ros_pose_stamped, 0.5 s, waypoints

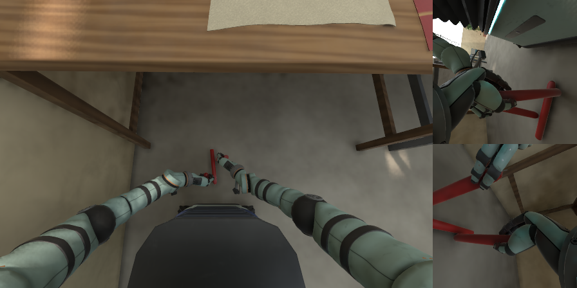R 449 -37 173, 46 0 -89, 48 84 24, 17, tips 14 24 104, 18 53 105, 4 54 104. L 364 46 176, 37 -26 -89, 31 94 -14, 17, tips 13 -22 104, 18 -52 106, 4 -52 105. Base. Head 0 46. Camera 326 0 1013, 23 0 -97, 0 -100 0
right_pose: {position: {x: 0.4486, y: -0.0373, z: 0.1726}, orientation: {x: 0.275, y: 0.932, z: 0.064, w: 0.226}}
right_gripper: {position: 0.0169}
right_thumb: {thumb_x: 0.0135, thumb_y: 0.0242, thumb_z: 0.1043}
right_index: {index_x: 0.0177, index_y: 0.0533, index_z: 0.1049}
right_middle: {middle_x: 0.0036, middle_y: 0.0540, middle_z: 0.1042}
left_pose: {position: {x: 0.3640, y: 0.0458, z: 0.1762}, orientation: {x: 0.140, y: 0.962, z: -0.102, w: 0.209}}
left_gripper: {position: 0.0171}
left_thumb: {thumb_x: 0.0133, thumb_y: -0.0223, thumb_z: 0.1044}
left_index: {index_x: 0.0183, index_y: -0.0521, index_z: 0.1055}
left_middle: {middle_x: 0.0035, middle_y: -0.0518, middle_z: 0.1050}
base: {forward: 0.0000, left: 0.0000, turn_left: 0.000}
head: {pan: 0.001, tilt: 0.799}

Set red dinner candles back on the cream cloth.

right_pose: {position: {x: 0.4259, y: -0.0456, z: 0.1805}, orientation: {x: 0.255, y: 0.954, z: 0.077, w: 0.138}}
right_gripper: {position: 0.0012}
right_thumb: {thumb_x: 0.0151, thumb_y: 0.0407, thumb_z: 0.0991}
right_index: {index_x: 0.0172, index_y: 0.0433, index_z: 0.1020}
right_middle: {middle_x: 0.0034, middle_y: 0.0481, middle_z: 0.1023}
left_pose: {position: {x: 0.3670, y: 0.0559, z: 0.1852}, orientation: {x: 0.093, y: 0.962, z: -0.109, w: 0.233}}
left_gripper: {position: 0.0021}
left_thumb: {thumb_x: 0.0153, thumb_y: -0.0373, thumb_z: 0.1003}
left_index: {index_x: 0.0175, index_y: -0.0418, index_z: 0.1022}
left_middle: {middle_x: 0.0041, middle_y: -0.0481, middle_z: 0.1028}
